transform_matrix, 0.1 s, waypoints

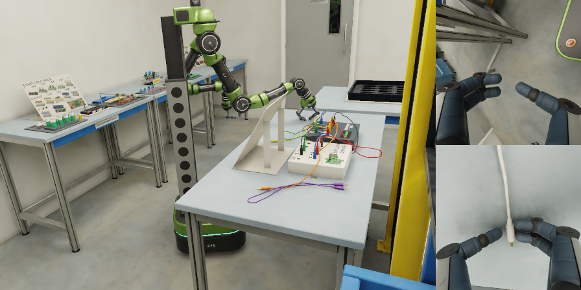R 637 -145 860, -2 6 -100, -99 12 3, 18, tips 0 -17 128, 12 18 130, -12 18 130. L 258 220 806, 55 0 -84, -84 1 -55, 21, tips 0 20 130, 12 -18 131, -12 -18 131. Base. Camera 46 -2091 1505, 2 93 -36, 100 -5 -7
right matrix: -0.119 -0.993 -0.019 0.637 -0.991 0.118 0.057 -0.145 -0.054 0.026 -0.998 0.860; gripper: 0.018; thumb: 0.000 -0.017 0.128; index: 0.012 0.018 0.130; middle: -0.012 0.018 0.130
left matrix: -0.005 -0.835 0.550 0.258 -1.000 0.006 0.000 0.220 -0.004 -0.550 -0.835 0.806; gripper: 0.021; thumb: 0.000 0.020 0.130; index: 0.012 -0.018 0.131; middle: -0.012 -0.018 0.131
base: 0.000 0.000 0.000

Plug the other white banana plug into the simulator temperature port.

right matrix: -0.119 -0.992 -0.029 0.635 -0.991 0.117 0.059 -0.145 -0.055 0.036 -0.998 0.855; gripper: 0.015; thumb: 0.000 -0.015 0.130; index: 0.012 0.014 0.130; middle: -0.012 0.014 0.130
left matrix: -0.005 -0.835 0.550 0.258 -1.000 0.006 0.000 0.219 -0.003 -0.550 -0.835 0.806; thumb: 0.000 0.019 0.130; index: 0.012 -0.019 0.131; middle: -0.012 -0.019 0.131
